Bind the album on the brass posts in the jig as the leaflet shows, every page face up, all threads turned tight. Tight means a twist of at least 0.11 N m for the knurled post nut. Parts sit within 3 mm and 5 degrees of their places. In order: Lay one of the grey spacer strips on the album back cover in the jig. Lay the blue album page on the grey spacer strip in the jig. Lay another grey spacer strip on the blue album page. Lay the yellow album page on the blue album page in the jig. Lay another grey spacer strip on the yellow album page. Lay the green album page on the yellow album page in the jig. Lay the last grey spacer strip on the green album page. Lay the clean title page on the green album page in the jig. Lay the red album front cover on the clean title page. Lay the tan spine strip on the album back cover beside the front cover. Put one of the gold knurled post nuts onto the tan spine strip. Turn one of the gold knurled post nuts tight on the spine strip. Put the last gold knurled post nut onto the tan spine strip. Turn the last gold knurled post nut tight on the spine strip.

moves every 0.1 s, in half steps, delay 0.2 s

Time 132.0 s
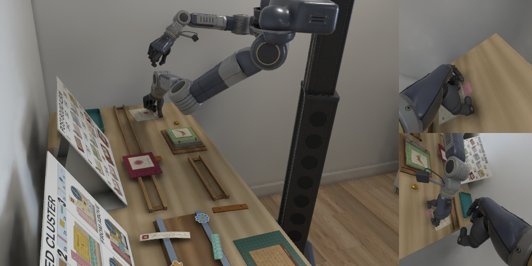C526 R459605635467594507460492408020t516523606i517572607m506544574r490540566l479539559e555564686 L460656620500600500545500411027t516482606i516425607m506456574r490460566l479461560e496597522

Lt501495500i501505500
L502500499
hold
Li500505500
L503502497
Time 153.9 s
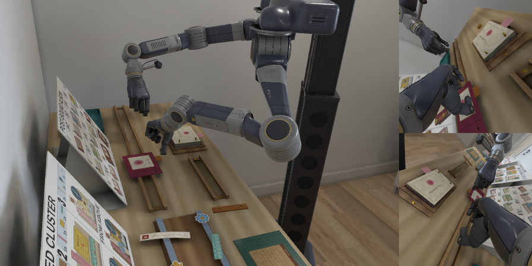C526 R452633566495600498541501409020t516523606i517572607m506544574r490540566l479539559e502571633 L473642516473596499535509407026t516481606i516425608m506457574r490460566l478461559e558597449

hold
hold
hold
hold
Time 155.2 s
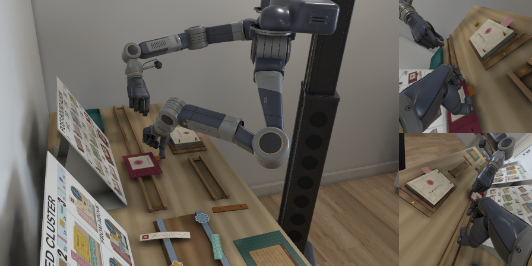C526 R452633566495600498541501409020t516523606i517572607m506544574r490540566l479539559e502571633 L472649516490599498537502407026t516481606i516425608m506457574r490460566l478461559e551604455

L504522502
L503514500500500500500
hold
hold
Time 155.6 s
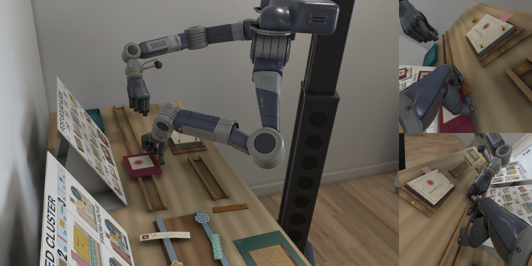C526 R452633566495600498541501409020t516523606i517572607m506544574r490540566l479539559e502571633 L472654516493600498537500407026t516481606i516425608m506457574r490460566l478461559e550605456

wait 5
Lt500496500i500505500
hold
Li500505500
Lt501498500i501505500
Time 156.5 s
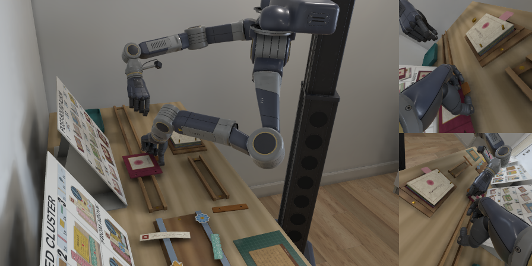C526 R452633566495600498541501409020t516523606i517572607m506544574r490540566l479539559e502571633 L472654516493600498537500407023t516480606i516427608m506457574r490460566l478461559e550605456

Li501505500
Lt500502500i501505500
Lt499504500i500505500
Li500505500
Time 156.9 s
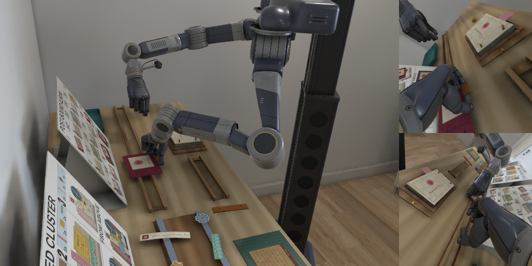C526 R452633566495600498541501409020t516523606i517572607m506544574r490540566l479539559e502571633 L472654516493600498537500407018t517477606i517432608m506457574r490460566l478461559e550605456

Li500505500
Li501505500
Li500501500
Lt501495499i501504498m500500499r500500499
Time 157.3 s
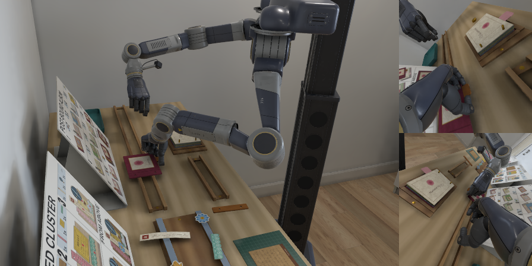C526 R452633566495600498541501409020t516523606i517572607m506544574r490540566l479539559e502571633 L472654516493600498537500407019t516481606i518438608m506457574r490460566l478461559e550605456

Lt501490498i501507496m500500497r500500497l501499498
Lt501487497i502510494
L501498502t500493498i502509495m500500497r500500497l501499497
Lt499498498i501507496m500500497r500500497
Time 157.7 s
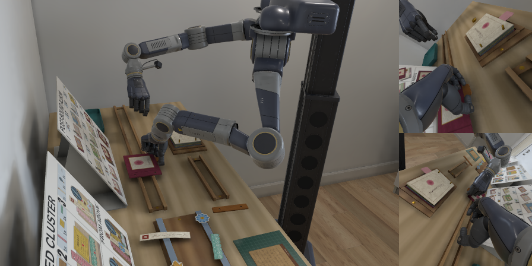C526 R452633566495600498541501409020t516523606i517572607m506544574r490540566l479539559e502571633 L472654516493600498537500407015t517477607i518438608m506457572r490460564l479461558e550605456

Lt499501498i501505497m500500497l500500498
L503498500r499499498
hold
Lr500499501
